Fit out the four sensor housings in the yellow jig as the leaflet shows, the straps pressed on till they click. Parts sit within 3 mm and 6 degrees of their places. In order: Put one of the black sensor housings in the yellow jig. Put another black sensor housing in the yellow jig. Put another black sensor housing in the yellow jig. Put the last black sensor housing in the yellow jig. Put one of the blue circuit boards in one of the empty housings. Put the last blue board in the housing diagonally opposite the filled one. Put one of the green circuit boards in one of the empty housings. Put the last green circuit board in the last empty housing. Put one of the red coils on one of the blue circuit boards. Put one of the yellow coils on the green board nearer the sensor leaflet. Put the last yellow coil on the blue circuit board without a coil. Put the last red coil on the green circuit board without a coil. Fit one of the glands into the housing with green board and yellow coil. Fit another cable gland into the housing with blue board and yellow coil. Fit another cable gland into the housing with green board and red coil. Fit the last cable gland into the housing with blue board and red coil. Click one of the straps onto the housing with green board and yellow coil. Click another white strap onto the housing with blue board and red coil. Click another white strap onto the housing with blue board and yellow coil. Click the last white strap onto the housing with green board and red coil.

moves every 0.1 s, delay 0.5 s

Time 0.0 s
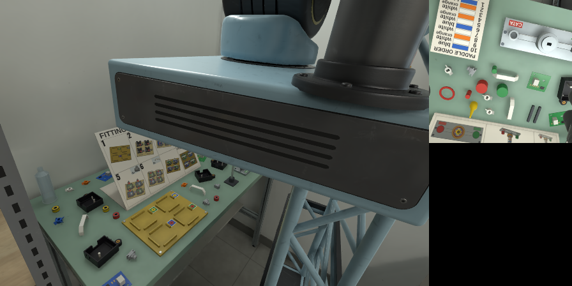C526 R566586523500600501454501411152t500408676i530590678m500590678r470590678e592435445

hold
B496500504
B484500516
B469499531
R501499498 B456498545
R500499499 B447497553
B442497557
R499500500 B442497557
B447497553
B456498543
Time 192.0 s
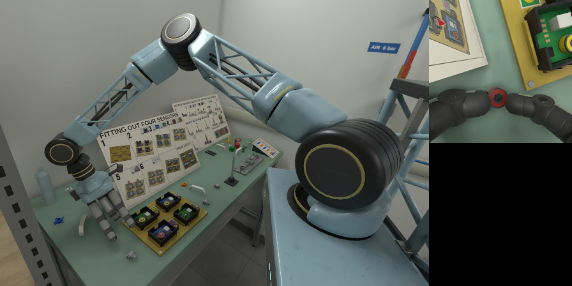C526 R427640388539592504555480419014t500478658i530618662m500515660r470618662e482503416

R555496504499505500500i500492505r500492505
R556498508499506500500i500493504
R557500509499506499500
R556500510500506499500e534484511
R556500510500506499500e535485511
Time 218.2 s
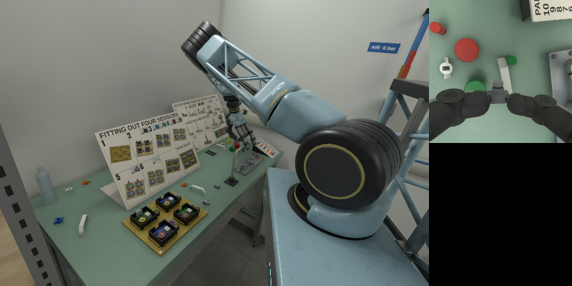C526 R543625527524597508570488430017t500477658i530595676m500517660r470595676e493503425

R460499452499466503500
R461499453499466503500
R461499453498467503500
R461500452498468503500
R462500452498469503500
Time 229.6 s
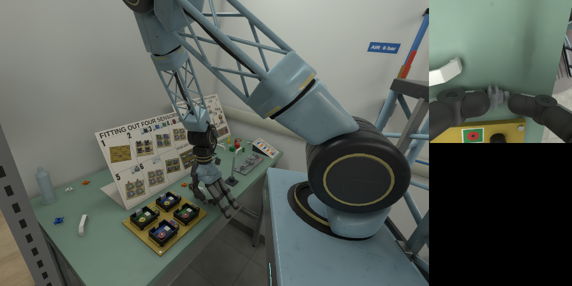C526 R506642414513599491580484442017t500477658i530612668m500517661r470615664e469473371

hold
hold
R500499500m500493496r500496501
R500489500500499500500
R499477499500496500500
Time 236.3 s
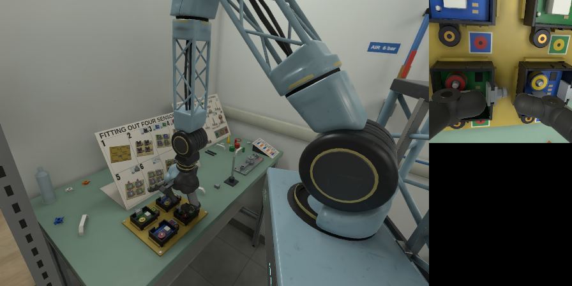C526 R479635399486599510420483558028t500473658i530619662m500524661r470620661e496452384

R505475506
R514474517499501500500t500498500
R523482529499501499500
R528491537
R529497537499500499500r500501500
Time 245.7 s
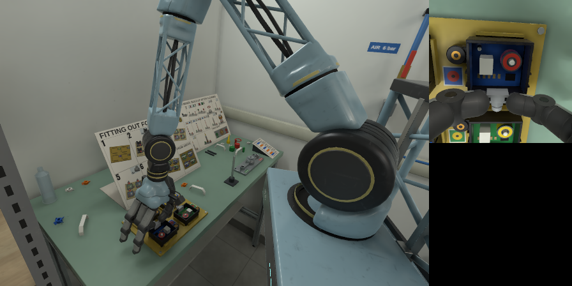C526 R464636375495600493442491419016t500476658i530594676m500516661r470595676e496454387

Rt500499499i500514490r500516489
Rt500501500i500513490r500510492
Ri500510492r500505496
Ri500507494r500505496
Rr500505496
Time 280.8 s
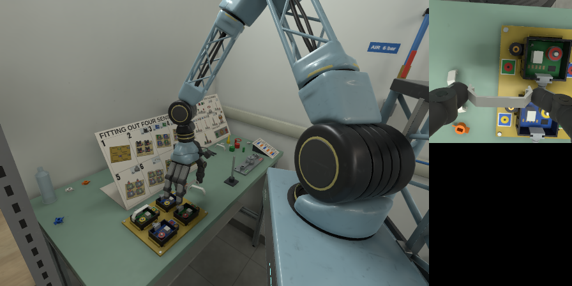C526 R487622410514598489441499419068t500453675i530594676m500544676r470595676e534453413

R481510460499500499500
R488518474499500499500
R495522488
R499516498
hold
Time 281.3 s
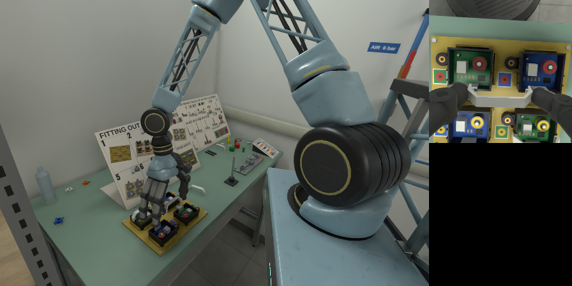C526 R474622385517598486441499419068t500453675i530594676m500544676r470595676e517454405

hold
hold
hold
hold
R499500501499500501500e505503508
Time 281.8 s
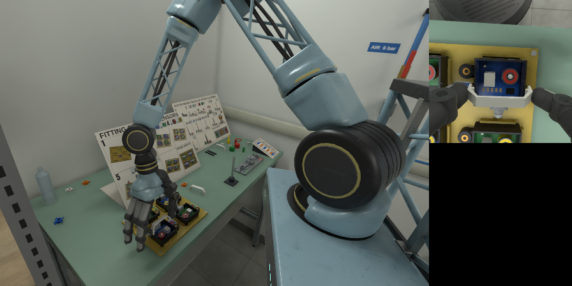C526 R468631373519597485441499419068t500453675i530594676m500544676r470595676e504460403

R499500502498500501500e507504511
R499501502498501501500
R499502500
R500503499
R500503500
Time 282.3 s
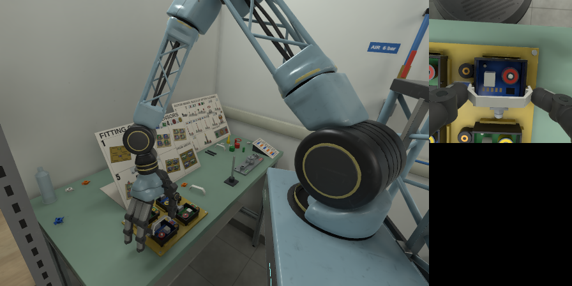C526 R468631373519597485441499419068t500453675i530594676m500544676r470595676e504460403

R499502501
R497502502
R498502501501500501500
R500502500503500504500
R503501499506500508500
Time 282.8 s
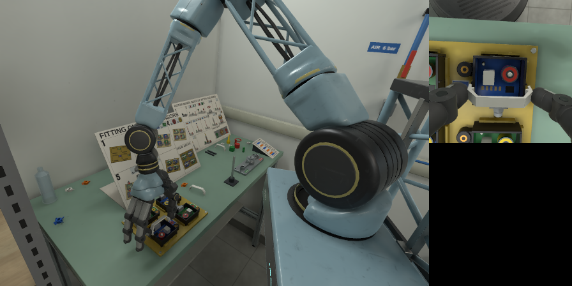C526 R468631373517597483441496420068t500453675i530594676m500544676r470595676e505462406

R504501498508500511500e490477462
R503501498508499511500e488479460
R502501499506499509500
R502500499505500507500e485487461
Re489492473
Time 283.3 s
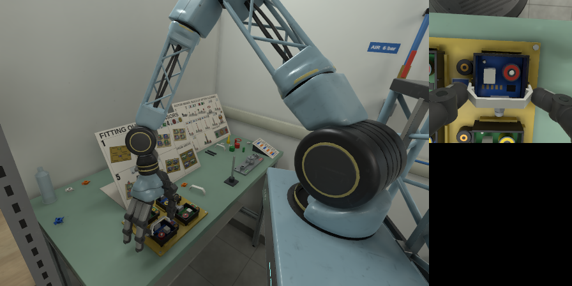C526 R467633374515598484440496420068t500453675i530594676m500544676r470595676e504462405

hold
hold
hold
R500503500
R500505500
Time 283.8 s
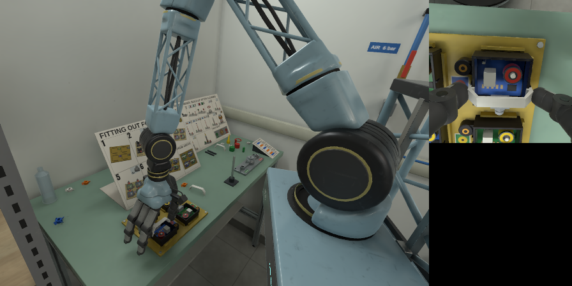C526 R468633373499600496441496419068t500453674i530594676m500544676r470595676e498452386

R500504500
hold
hold
R500506500t500518497i500504498m500472493r500504498
R500509500t500530492i500505498m500455484r500505498
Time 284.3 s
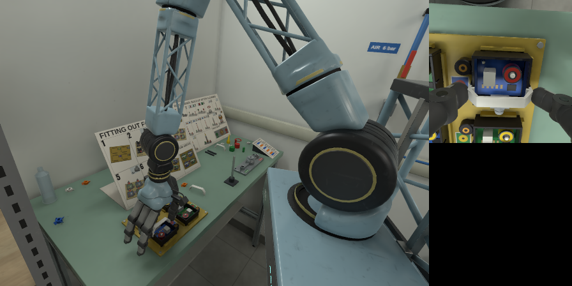C526 R468634373498600497441497419068t500453675i530594676m500544676r470595676e496452383

R500510500t500536490i500503499m500448479r500502499
R500509500t500536489i500499500r500499501
R500509501i500497501r500497501
R500508501i500497501r500497501
Rm500449480
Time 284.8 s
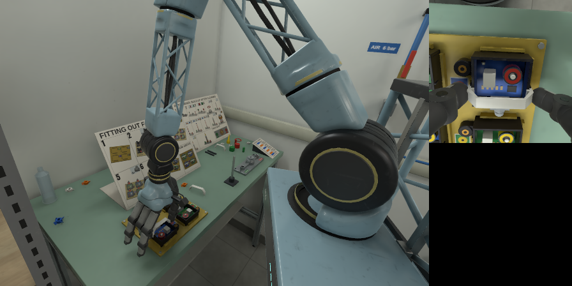C526 R468634373498600497441497419067t500453674i530595676m500544675r470596676e494452382

hold
hold
R500504501
R500500501
R500498501
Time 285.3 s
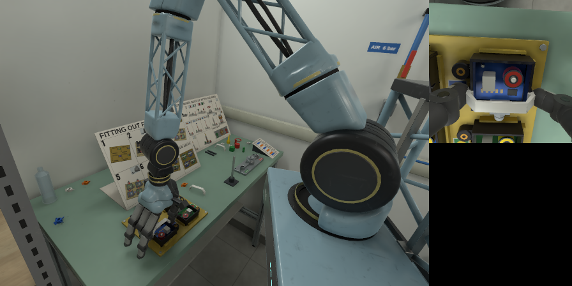C526 R469636373498600497441497419065t500455674i530596675m500543674r470596676e492453380

R500496500
R500496500
hold
hold
hold
hold
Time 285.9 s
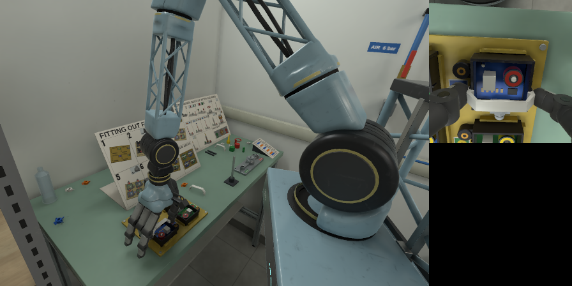C526 R469635373498600497441497419066t500455674i530595676m500544674r470595676e493453381

hold
hold
hold
hold
hold
hold
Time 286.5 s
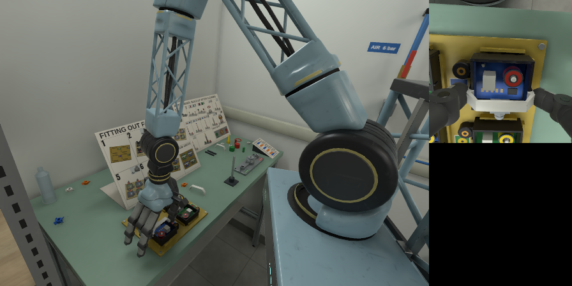C526 R469635373498600497441497419066t500455674i530595676m500544674r470595676e494453382

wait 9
R500502500
R500504500t500530492i500498501m500455484r500498501
Rt500525495i500497501m500462489r500497501
Rt500519497m500470493
Rt500515498m500477495r500499501
R500501501t500513498i500501500m500480496r500501500
Rt500511499m500482497
Rt500510498m500483497
Rt500505499m500491499
Rt500501500i500499500m500499500
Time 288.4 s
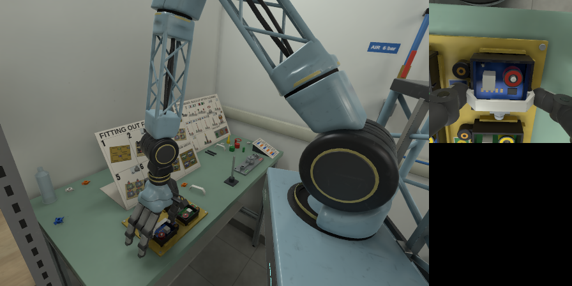C526 R469635373498600497441496419066t500454674i530593677m500544675r470593677e493453382

R500500500t500500501m500500501
Rt500499501m500500503
Rm500500503
Rt500485501i500531481m500494499r500531481
Rt500489501i500527484m500489497r500526484
Rm500492498r500518489
Rt500497500i500507494m500501500r500507494
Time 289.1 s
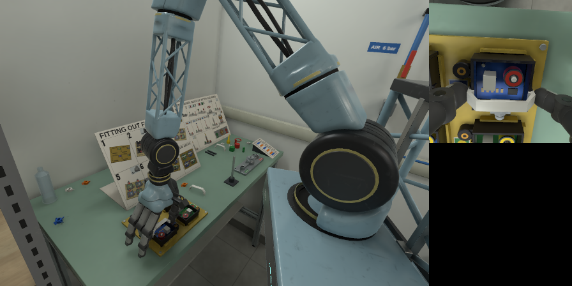C526 R469636373498600497441496419070t500453675i530593677m500546675r470593677e493453382

Ri500506496m500511502r500506495
Ri500505496m500513502r500504496
Rm500511502
Rm500505501
Rr500503497
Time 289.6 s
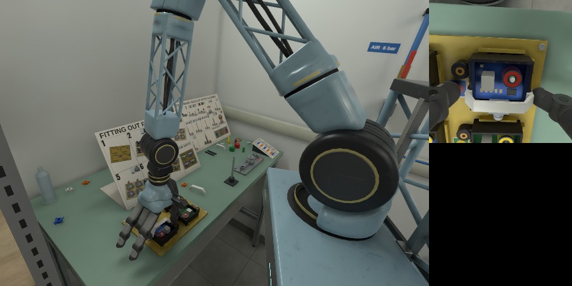C526 R468636373498600497441497419079t500442676i530618662m500544676r470618662e493453381

R500492500t500501500m500499500r500504496
R500479501t500504500i500498502m500494500r500503497e526485509
R505470510500508500500t500501500i500501500m500499500r500505495
R512469523500521500500m500499500
R518478536499531500500t500503500i500498502m500495500r500504496
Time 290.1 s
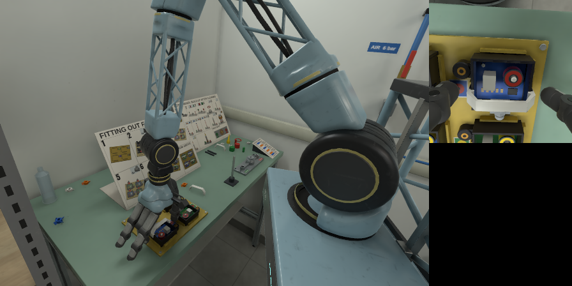C526 R469636373498600497441497419093t500441676i530624657m500557678r470620661e493453381

R521490543499537500500t500499500i500499500m500500499r500506495
R522498546500539500500t500500499m500498500
R521500546500540500500i500503497m500502500r500505496
R522500546500540499500i500503497r500503497
R522500546500539499500i500503497r500501499
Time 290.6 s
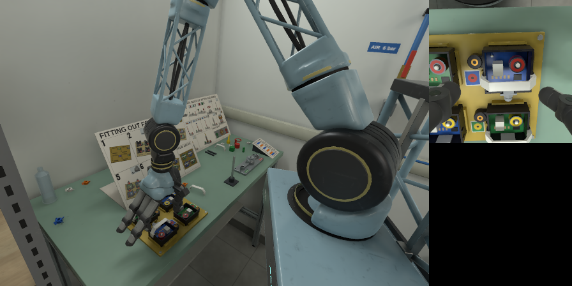C526 R471625377498600498431497428089t500443676i530625657m500555678r470619662e507445385

R520500546501539499500t500500501i500503497m500501500
R521500545501539499500i500503497
R521500545501539500500i500503497
R521500546501539500500
R520500547500539500500i500503497e512505514
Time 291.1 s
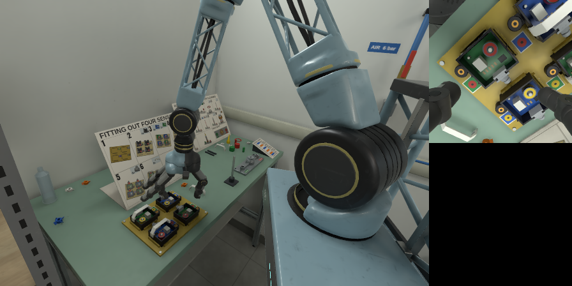C526 R483622401496600499401496490087t500443675i530621660m500553678r470624658e520443392

R519500546500539499500i500503497e510506515
R518500547500539499500
R516500547501539499500
R514500547501539500500i500506495
R514500548501539500500i500506495
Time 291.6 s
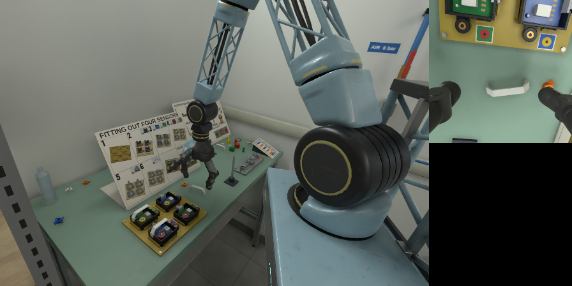C526 R495622425497600502419497559088t500443676i530618663m500554678r470625657e527444399

R513500549501539500500
R511500549500539499500i500505496e496513513
R510499549500539499500i500505496e495515515
R510500550501539499500i500505496e492517514
R508500550501539500500i500504496e488518514
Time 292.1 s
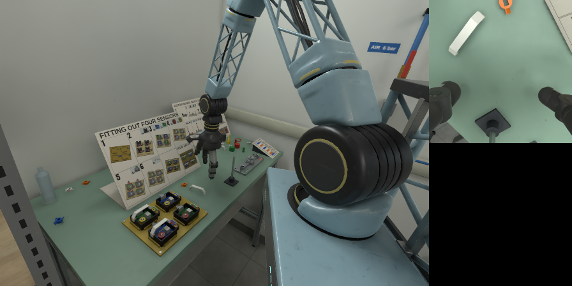C526 R505622449499600502480498598088t500443676i530616665m500554678r470625657e531448406

R506501549501539500500e486521514
R506500550501538500500i500503497
R507500550501538500500i500505496
R508499551501539500500
R507500550500539499500i500502498
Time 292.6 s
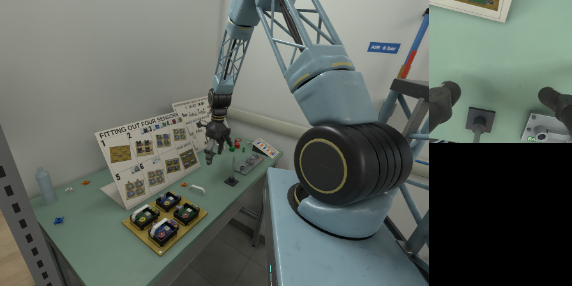C526 R512622476501600501550498586088t500443676i530622659m500554678r470625657e529456414

R506501550500539499500
R507501550501539500500
R508504550501538500500
R508510548501537500500
R505519539501530500500
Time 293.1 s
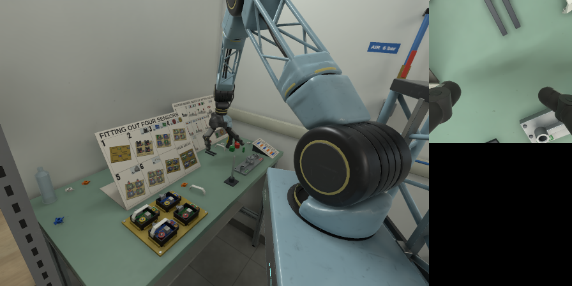C526 R517622502501600500595499531088t500443676i530624657m500554678r470625657e522469422

R503525523501518500500
R502521508501507500500
R501511501
hold
R500500499501500500500
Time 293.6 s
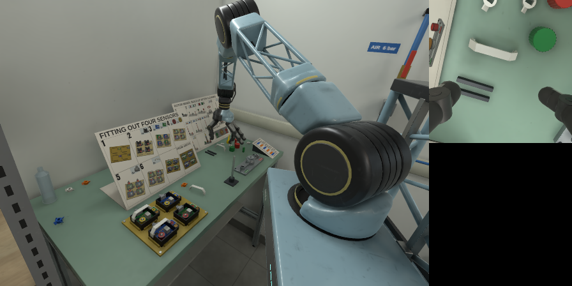C526 R521624528501600498592498461088t500443676i530625657m500554678r470625657e517489434

hold
hold
R500507500
R500516500
R499520500
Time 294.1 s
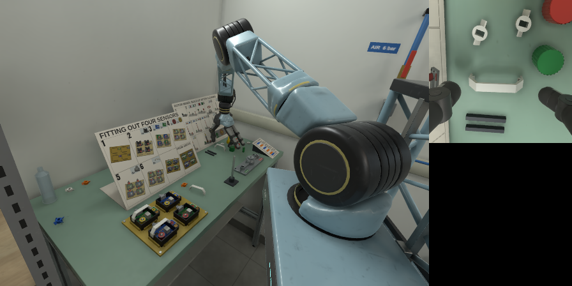C526 R522632534501600499584498446088t500443676i530625657m500554678r470625657e517499438

R499517500
R500509500
hold
hold
hold
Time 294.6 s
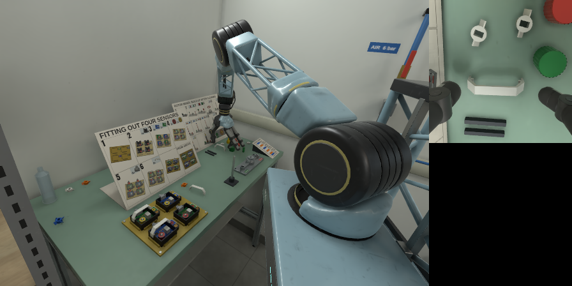C526 R522635534501600499584499446088t500443676i530625657m500554678r470625657e517501439

Rt500503500m500497500
Rt500504500m500495500
hold
Rt500504500m500495500
Rt500504500m500495498
Rt500504500m500495497
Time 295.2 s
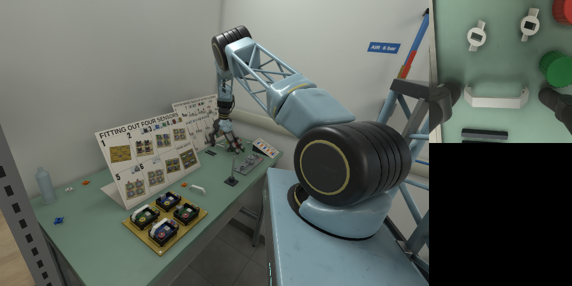C526 R522640534501600499584499446088t500443676i530625657m500554678r470625657e516504440

Rt500504499m500495494
Rt500505497m500495492
Rt500502498m500498497
Rt500502500i500499501m500496502r500498501
Rt500505501i500494505m500492503r500495504
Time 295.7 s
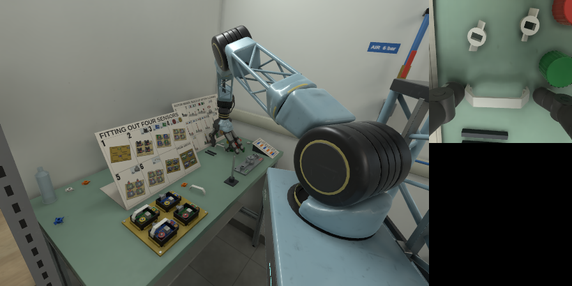C526 R522640534501600499584499446075t500448676i530625657m500546677r470625657e516504440

Rt500507501i500493506m500488501r500493506
Rt500508500i500492506r500492506
Rt500509499i500492506m500489496r500492506
Ri500492506r500492506
Ri500492505r500492505
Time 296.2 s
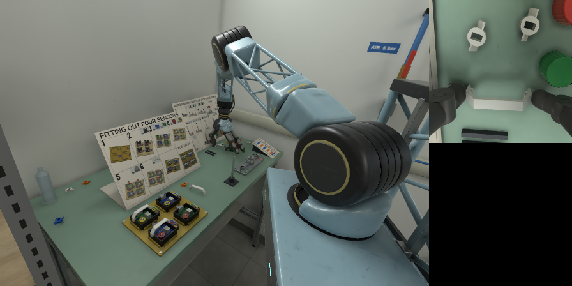C526 R522640534501600499584499446070t500450675i530624658m500543673r470623658e516504440

Ri500492505r500492505
Ri500492505r500492505
Ri500492505r500492505
Ri500492505r500492504
Ri500494503r500493503
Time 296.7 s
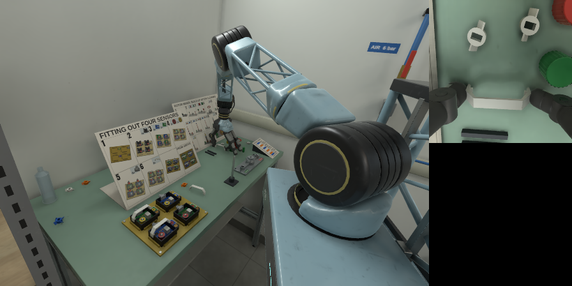C526 R522640534501600499584499446068t500451676i530612667m500542673r470612667e516504440

hold
Rr500496502
Ri500498500
R500492499
R500480499i500498501
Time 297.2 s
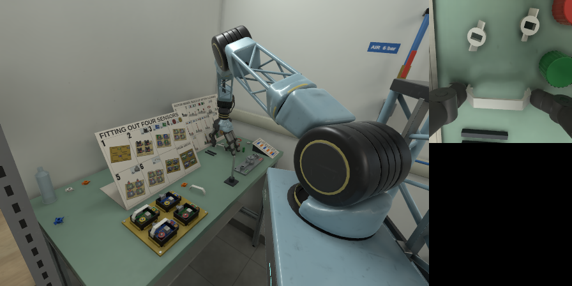C526 R522640534501600499584499446068t500451676i530600675m500542673r470599674e516504440

R498465493501497500500
R494455482501492500500e499455479
R490460465502485499500e496446471
R487476450503477498500
R485492441504473498500
R484498438504472499500
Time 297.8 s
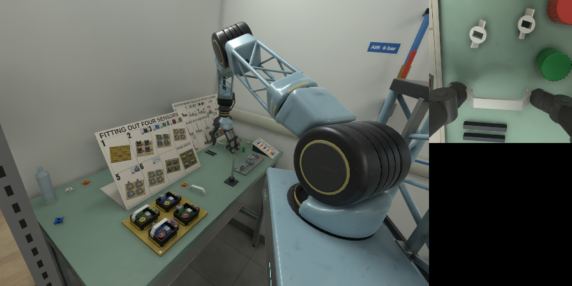C526 R522634534501600500584499446068t500451676i530595676m500542673r470594677e516502439

R485499438504472499500
R484499438504472499500
R484500437504472500500
R484500438503472501500e519469479
R485500438503473501500e522473483
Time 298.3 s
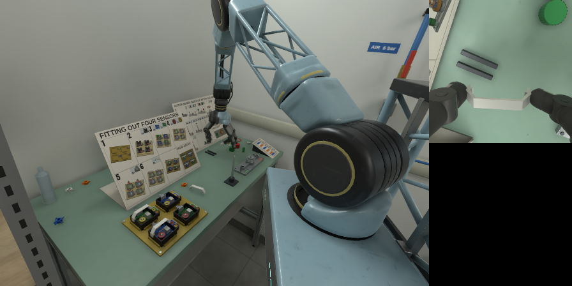C526 R515621512502600507598499480068t500451676i530595676m500542673r470594677e514476424

R485500439503473502500e523476485
R483500439503474503500e522480488
R483500440502475503500e520484490
R480500441502477502500e514487491
R477500442502480502500e508490491
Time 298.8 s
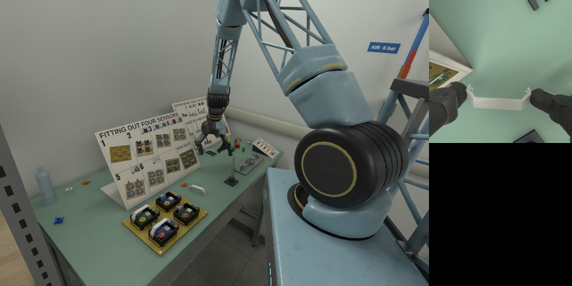C526 R506621480497599515595498531068t500451676i530595677m500542673r470594677e518456409

R473500443501484503500
R470500445500488502500
R468500448499493501500e479496480
R464501450499497501500e475498477
R461503449e468501475
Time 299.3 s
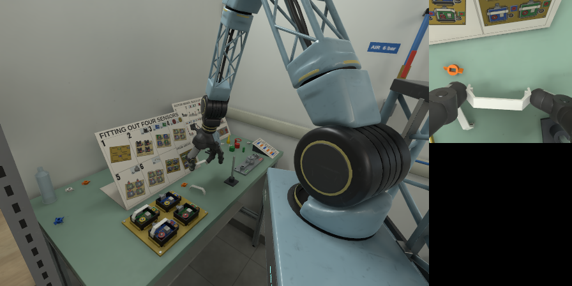C526 R495621448486597518571497570068t500451676i530595677m500542673r470594677e527446401

R460509449500499500500e462506474
R469516462500499500500e466512486
R484523480e475518505
R494521493e486517515
Re496510512
